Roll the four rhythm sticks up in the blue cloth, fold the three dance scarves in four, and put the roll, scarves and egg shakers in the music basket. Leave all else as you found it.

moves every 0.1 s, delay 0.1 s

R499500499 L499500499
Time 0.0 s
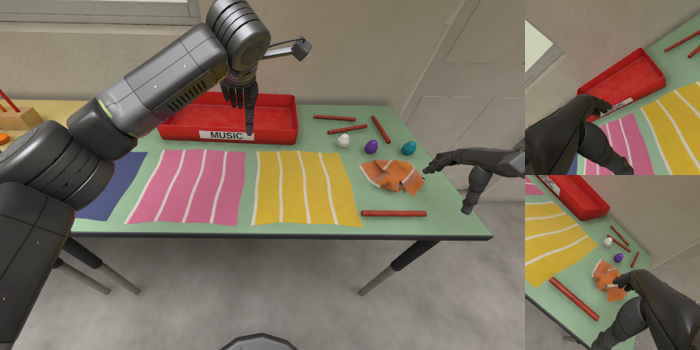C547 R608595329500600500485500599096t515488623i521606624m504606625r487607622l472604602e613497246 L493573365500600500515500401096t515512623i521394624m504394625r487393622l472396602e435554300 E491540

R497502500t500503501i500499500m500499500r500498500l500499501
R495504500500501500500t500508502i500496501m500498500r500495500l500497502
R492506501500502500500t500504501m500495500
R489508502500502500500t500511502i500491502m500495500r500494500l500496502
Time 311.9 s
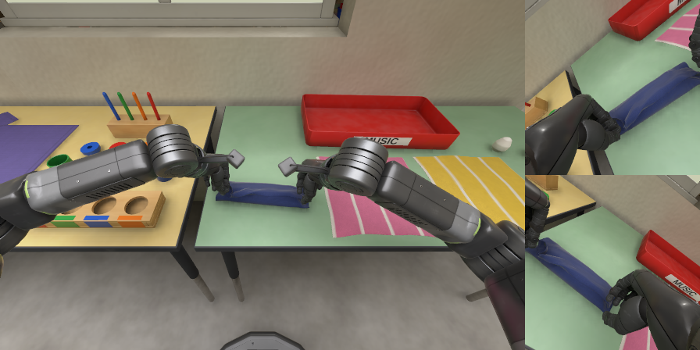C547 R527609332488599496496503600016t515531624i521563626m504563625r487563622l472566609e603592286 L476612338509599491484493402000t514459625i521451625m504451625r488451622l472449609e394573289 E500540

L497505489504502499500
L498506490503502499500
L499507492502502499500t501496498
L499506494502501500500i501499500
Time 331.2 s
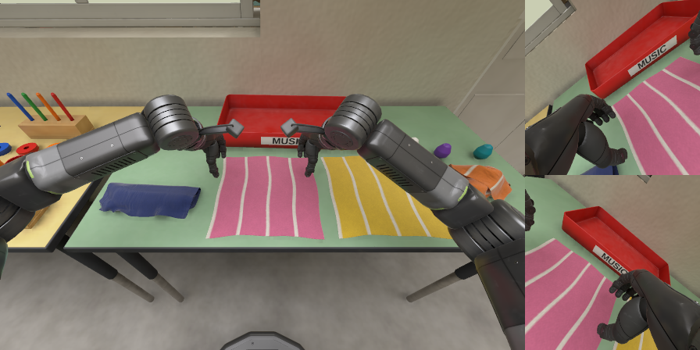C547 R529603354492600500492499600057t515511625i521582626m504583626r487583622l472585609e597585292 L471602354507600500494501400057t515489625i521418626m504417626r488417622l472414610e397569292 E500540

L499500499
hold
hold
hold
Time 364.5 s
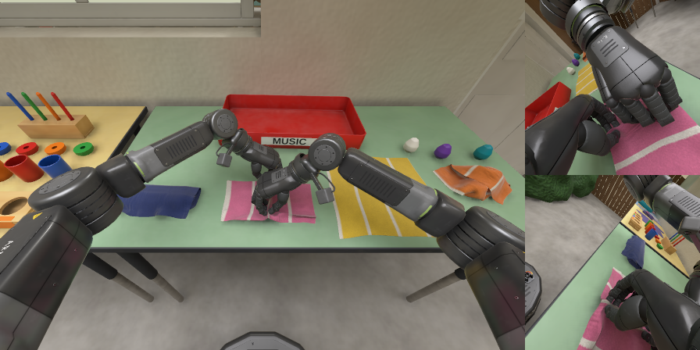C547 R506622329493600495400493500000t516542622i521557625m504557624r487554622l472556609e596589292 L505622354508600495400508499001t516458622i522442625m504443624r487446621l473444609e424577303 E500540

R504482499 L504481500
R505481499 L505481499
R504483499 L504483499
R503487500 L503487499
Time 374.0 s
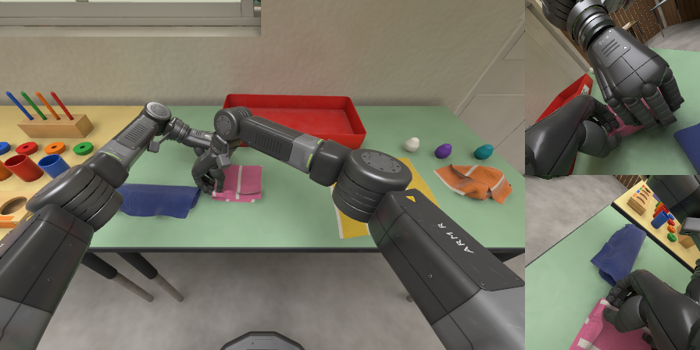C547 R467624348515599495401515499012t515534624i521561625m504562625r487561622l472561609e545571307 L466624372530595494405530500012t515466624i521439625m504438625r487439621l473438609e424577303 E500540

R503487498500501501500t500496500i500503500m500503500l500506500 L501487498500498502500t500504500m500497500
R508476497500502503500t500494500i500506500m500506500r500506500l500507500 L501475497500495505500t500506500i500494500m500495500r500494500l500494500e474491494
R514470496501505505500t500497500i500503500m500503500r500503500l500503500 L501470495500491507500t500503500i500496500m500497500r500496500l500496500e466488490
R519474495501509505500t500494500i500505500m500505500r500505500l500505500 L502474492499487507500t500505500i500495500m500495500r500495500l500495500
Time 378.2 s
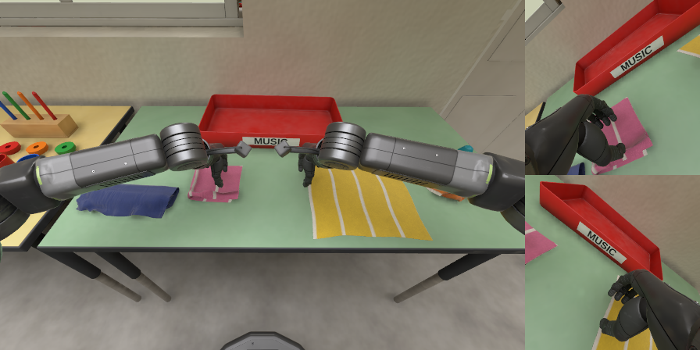C547 R530612352495600502500498600041t514519624i521575626m504575626r487575622l472577610e606564293 L473613351505600502500502400041t515481624i521425625m504425625r487425621l472423609e398566293 E500540

B500437501
B500435501
B500434501
B501436501
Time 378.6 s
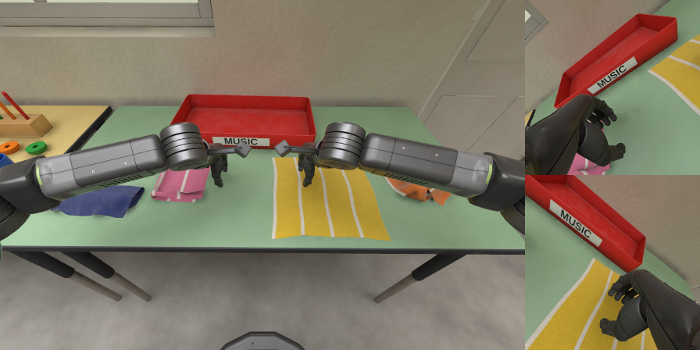C547 R530613352495600502500498600041t514519624i521575626m504575626r487575622l472577610e605564293 L473613351505600502500502400041t515481624i521425625m504425625r487425621l472423609e397566293 E500540

B501438501
B500442501
B500448501
B500456501
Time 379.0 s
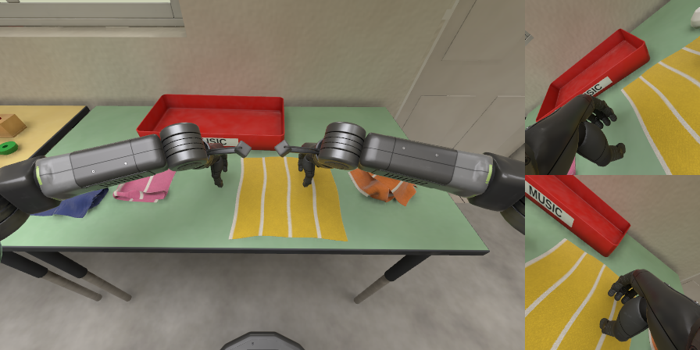C547 R530613352495600502500498600041t514519624i521575626m504575626r487575622l472577610e608564293 L472613351505600502500502400041t515481624i521425625m504425625r487425621l472423609e400566293 E500540

B500465501
R498500499 B500474501
B500484500
hold
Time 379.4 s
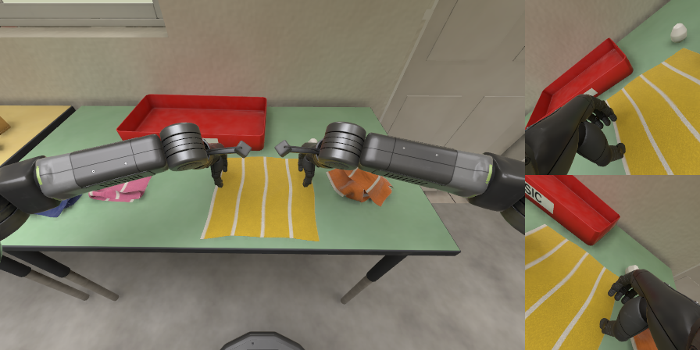C547 R530613352495600502500498600041t514519624i521575626m504575626r487575622l472577610e605564293 L472612351505600502500502400041t515481624i521425625m504425625r487425621l472423609e397566293 E500540

hold
hold
hold
hold
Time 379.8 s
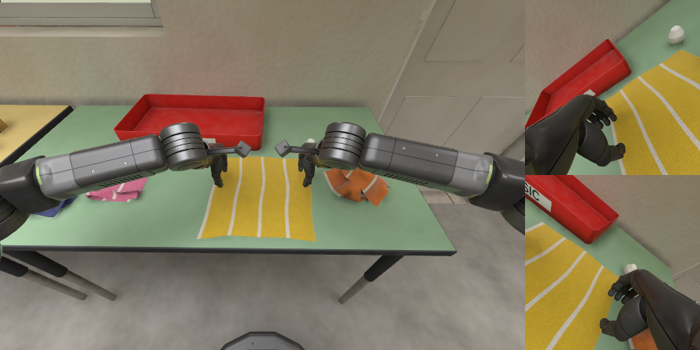C547 R530613352495600502500498600041t514519624i521575626m504575626r487575622l472577610e606564293 L473613351505600502500502400041t515481624i521425625m504425625r487425621l472423609e398566293 E500540

hold
hold
R499507497 L499507499
R498515496500501500500 L497515499500501500500
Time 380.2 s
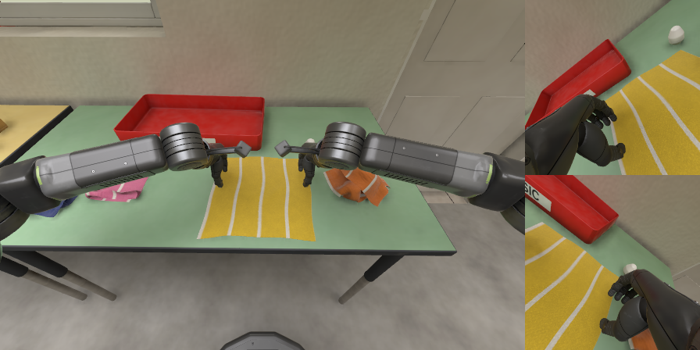C547 R530613352495600502500498600041t514519624i521575626m504575626r487575622l472577610e605564293 L473613351505600502500502400041t515481624i521425625m504425625r487425621l472423609e397566293 E500540

R498522494 L496522498
R498523494500501500500 L496524498500502500500
R498521495500501500500 L497522498
R498517497500501500500 L498517499500501500500
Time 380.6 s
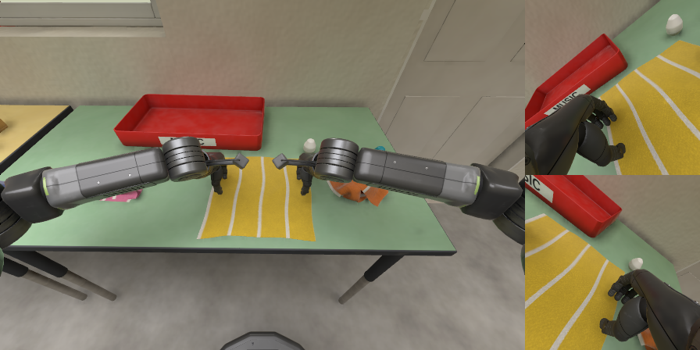C547 R529622350495600501501499600041t514519624i521575626m504575626r487575622l472577610e605569293 L471622351505600502498502400041t515481624i521425625m504425625r487425621l472423609e396571291 E500540

R499513498 L499513499
R501510499 L500510499
R501506499 L500506499
R500503499 L500503499
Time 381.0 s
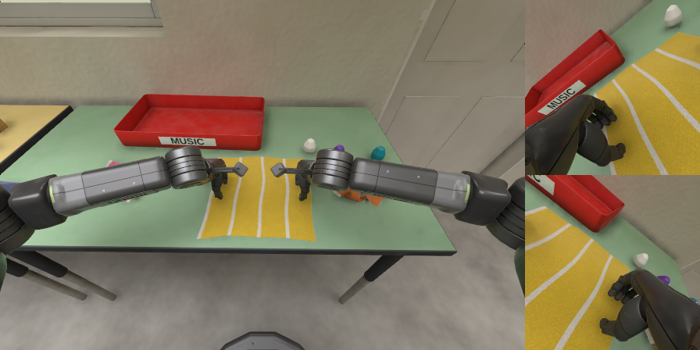C547 R529626349495600501502499600041t514519624i521575626m504575626r487575622l472577610e604572293 L471626351505600501498502400041t515481624i521425625m504425625r487425621l472423609e396573290 E500540

hold
R500501499
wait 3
R500501499 L500501500
R500502499 L500503500
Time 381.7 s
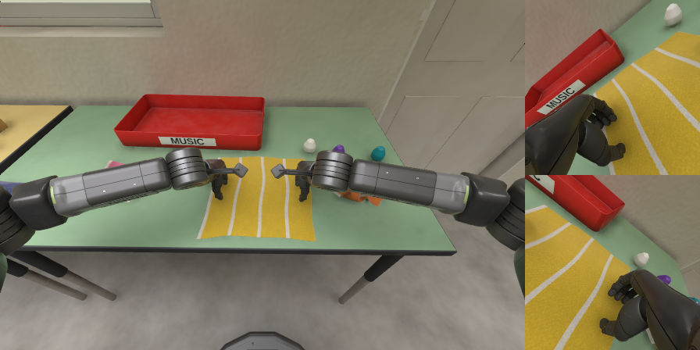C547 R529626349495600501502499600041t514519624i521575626m504575626r487575622l472577610e604572293 L471626351505600501498502400041t515481624i521425625m504425625r487425621l472423609e396573290 E500540

R500504500 L500504499
R500504500 L500505499
R500505499500501500500 L500506499
Rt501500500 Lt500501500
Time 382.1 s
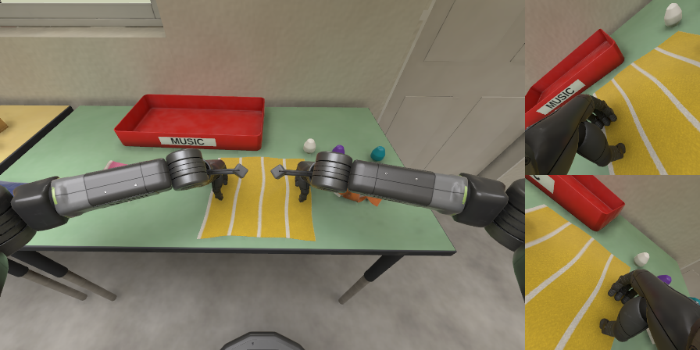C547 R529627350495600502502498600041t514519624i521575626m504575625r487575622l472577610e604572293 L471627352505600502498502400041t515481624i521425625m504425625r487425621l472423609e396574291 E500540

R500505499500500500500m501500500 L500505499m501499500
hold
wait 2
Rt501502500i500498500r500496500l500496500 Lt501499500i500501500r500504500l500504500
Rt501506500i500496500m500498500r500494500l500494500 Lt501495500i500503500m500501500r500506500l500505500
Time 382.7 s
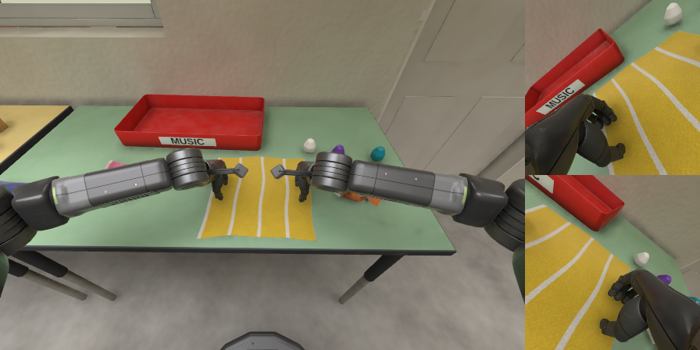C547 R529627350495600502502498600041t514519624i521575626m505575625r487575622l472577610e604573293 L471627352505600502498502400041t515481624i521425625m505425625r487425621l472423609e397574291 E500540

hold
R500504499501500500500i500497499r500496500l501497500 L500505499501500500500t501495500l500503500
Rt501505499i500497499m500498499r500497500l501497500 Lt500495500i500502500m500502500r500502500l500502500
Rt501505499m500498499r500497500 Ll500502500
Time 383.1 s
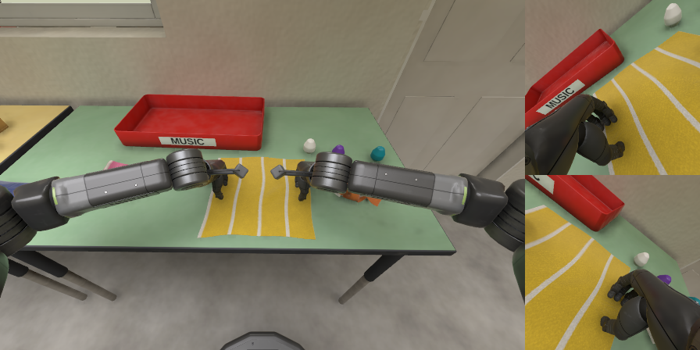C547 R529627350495600502502498600034t515523624i521570625m505573625r487569622l472571610e604573293 L471627351505600502498502400036t515478624i521428625m505426625r487430621l472428609e397574291 E500540

Rm500498500l500498500 L499505499501500500500i500502500m499502500r500502500l500502500
R500504499501500500500t500502500 Lt501496499i500502499m499502500r500502500l500502500
Rt500501501i500498501m499497501 Lt501496499i500502499m500502500r500502500l500502500
Rm499496500 Li500502500m500502500r500502500l500502500
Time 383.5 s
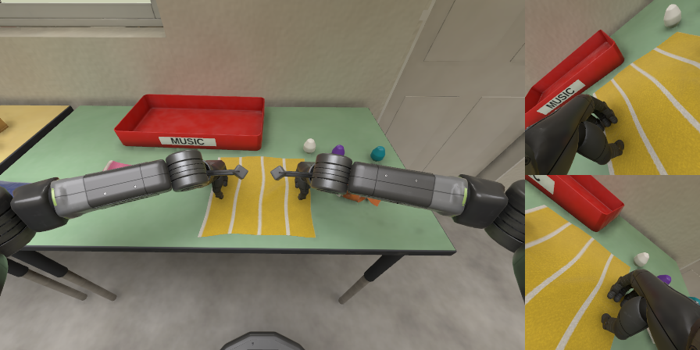C547 R529627350495600503502497600028t515527623i521569625m505571625r487566622l473569610e604573293 L471627351505600503498503400030t515475624i521431625m504428625r487433621l472431609e396574291 E500540

Rt500501501i500497500m500496500r500499500l500498500 L500504500501500500500
R501505500501501500500t500500501i500499500m500498500r500498500
Rt500503500i500497500r500496500l500496500 L500505499t500498500i500501500m500501500
Rt501505499i500497500m500499500l500496500 Lm500501500r500501500l501501500
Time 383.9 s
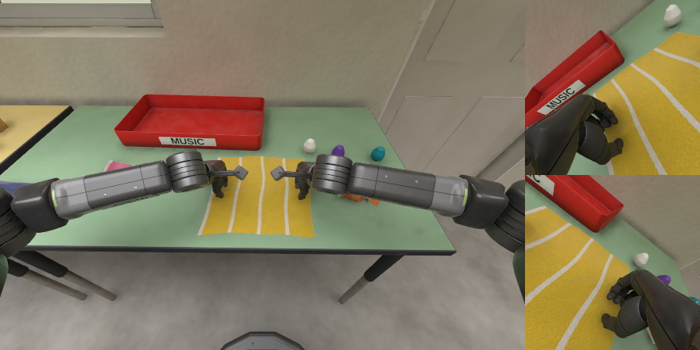C547 R529627350494600504503496600025t515527624i521566625m504567625r487564622l472567610e604573293 L471627351505600504498504400027t515473623i521432625m504430625r487434621l472432609e396574291 E500540

Rt500502500i500498500m500498500r500499500l500499500 L500505500501500500500
Rm500499500r500498500l500498500 Lm500501500
Rt500503500i500497500m500499500r500498500l500498500 Ll500501500
Ri500497499r500497500 Li500501499
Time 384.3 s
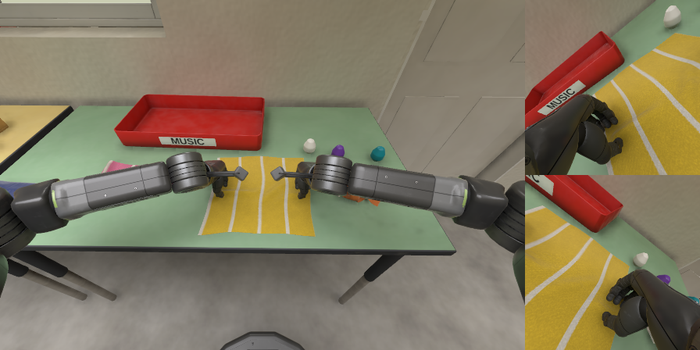C547 R529627350494600504503496600020t515530624i521564625m504566625r487562622l472564610e604573293 L471627351505600504498504400025t515472623i521433625m504431625r487435621l473433609e396575290 E500540

Rt500504499l500498500
Ri500498500m500498500r500498500l500498500 Li500501500
Rt500505499i500498500 Lt501496500i500501500m500501500
R500504499501500499500t501508498i500496499m500497499 L499504499t501492499i500504500m500502500
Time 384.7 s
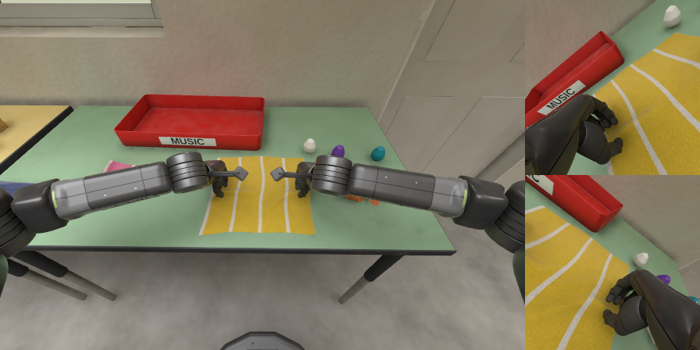C547 R529627350494600504503496600014t515534623i521561625m504564625r487559622l472561610e604573293 L471627351505600504498504400025t515472623i521434624m504431625r487435621l473434609e396575290 E500540

Rt501508498i500495498m500497499r500499500 L499504499501500500500t501491499m500503500r500501500
R500503499501500500500l500499500 Lt501493499i500504500m500503500r500502500l500501500
R501503499501500500500t500504499 L500503499501500500500t500495499i500503499m500503500r500503500l500503500
R501503499501500500500r500499500 L500503498501500500500t500496499i500503499m500503500r500503500
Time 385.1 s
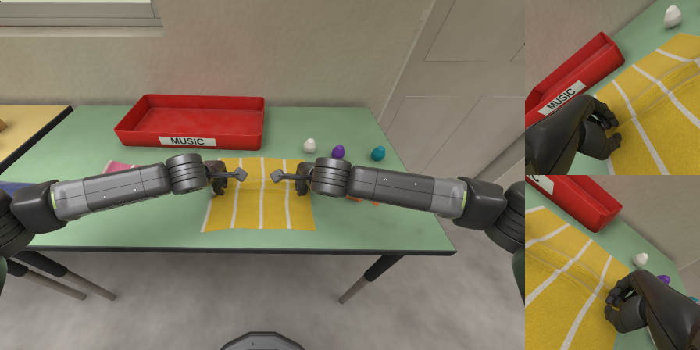C547 R529628350495600506502494600003t517541621i521556623m504561624r487558622l472560610e605574292 L471627351505600506498506400011t516462622i521438624m504435624r487437621l472435609e396575290 E500540

R500503499501500500500m500499501l500499500 L500504498501500500500i500503499m500503500r500503500l500503500
R500503498501500500500i500498500 L500504499501500500500l500502500
R500503498501500500500r500499500 L500503499501500500500t500498500i500502500l500502500
Rt500503500m500499500l500499500 L500504499m500501500r500501500
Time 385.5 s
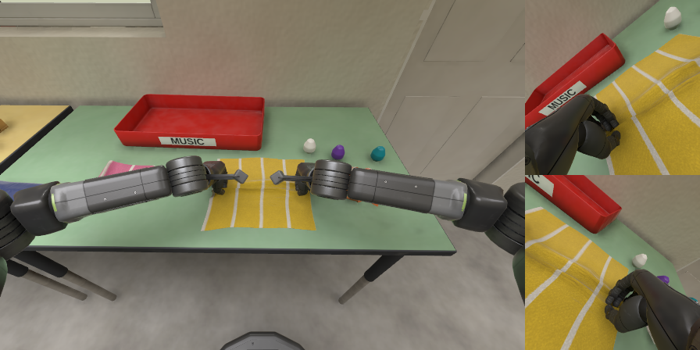C547 R529628350495600508502492600002t516542621i521556624m504560624r487557622l472559610e605574292 L471628351505600507498507400006t516460621i521441623m504438624r487440621l472438609e396575290 E500540

R500504499i499497499r500499500 Li500502500r500501500l500501500
Rm500498500r500499500l500498500 Lt500498500m500502501r500502500l500502500
Rt500503499r500498500
Rt500504499i500496499 Li500503500
Lt500497499m500501500r500502500l500501500
Rm500498500 Li500504499m500502500l500501500
Rt500505498i500495499r500499500l500499500 Lt500495499i500504499r500502500l500502500
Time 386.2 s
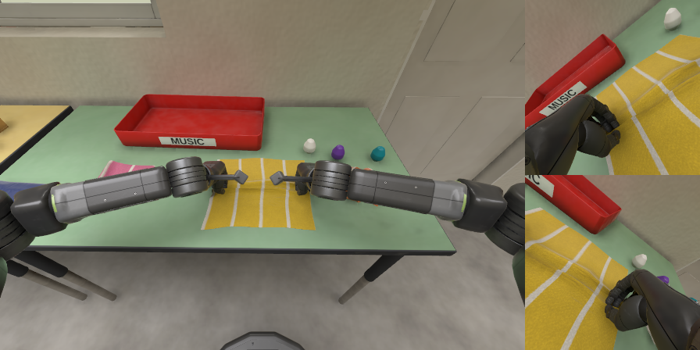C547 R529628350495600508502492600000t516542622i521556624m504559624r487555622l472557610e605574292 L471627352505600508498508400002t516459621i521442624m504440624r487443621l472441609e396575290 E500540

R501504499t500506498i500494499 L499504498
R501503499m500498500 L499503498m500502500
Rr500499500l501499500 Lt500495498i499505499r500501500l500501500
Rt500507498i499494498m500497500l501498500 Lt500495498m500503500
Rr500499500 Lr500501500l500501500
Rr500499500 Lt500494498i500506498r500501500
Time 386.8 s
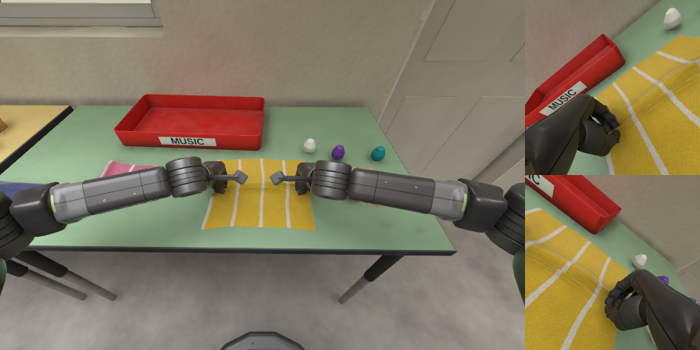C547 R529627350495600508502492600000t516542622i521555625m504557624r487553622l473555610e605574292 L471627351505600508498508400000t516458622i521443625m504442624r487445621l472443609e396575289 E500540

Rt501508497i500493497m500497499r500498500l500499500 Lm500502500r500501500l500501500
hold
Lr500501500
Ri499493498
R501503498 L499503499
R501502498
L500502499
Ll500501500
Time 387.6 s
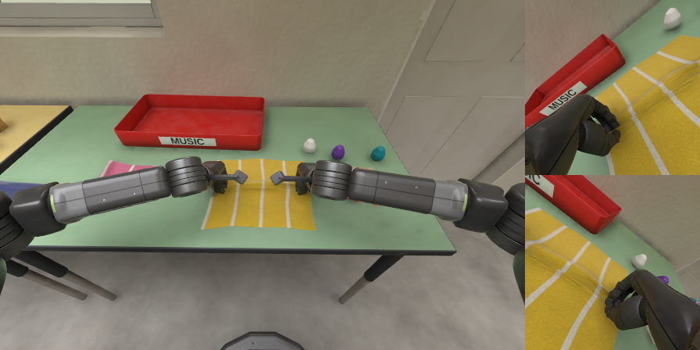C547 R529627350495600508502492600000t516542622i521555625m504557624r487551622l473554610e605574292 L471627351505600508498508400000t517458622i521443625m504442624r487446621l472444609e395575289 E500540

R500501499l500499500
hold
Lm500502499
L499501499
R501500500
R501499500 L499500500
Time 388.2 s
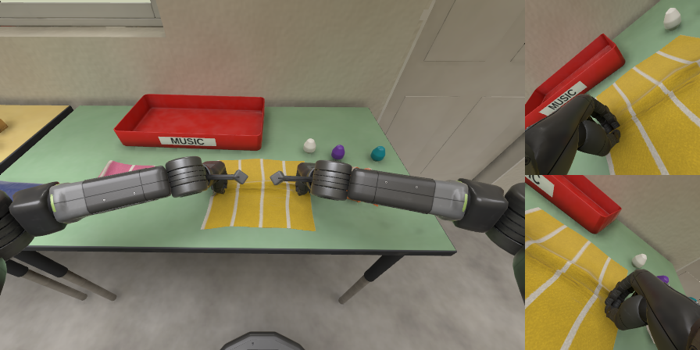C547 R529627349495600508502492600000t516542622i521555625m504556624r487551622l473553610e605574292 L471627351505600507498508400000t517457622i521444624m504443624r487446621l472445609e396575289 E500540

R500497500 L500498500t500494498m500501500
R500496499 L500495500
R500494499 L500493499r500501500
R500492499 L500492499i499506498
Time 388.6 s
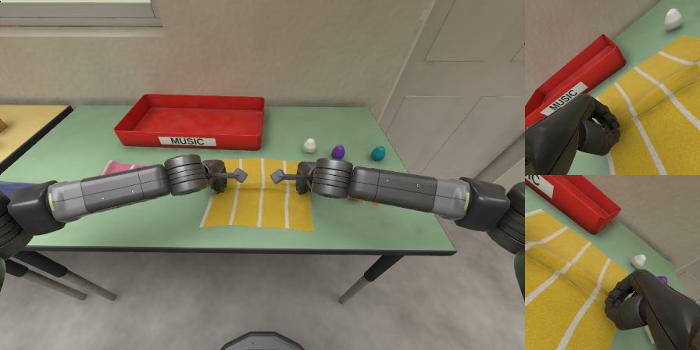C547 R529626349495600508502492600000t516542622i521555625m504556624r487551622l473553610e605573292 L471626351505600507498508400000t516457622i521444625m504444624r487446621l472445609e395575289 E500540

R500489499 L500490499m500501500
R500486499 L500486499t500494498
R500483499 L501482499i500506498
R499480499501500500500 L501480499501500500500
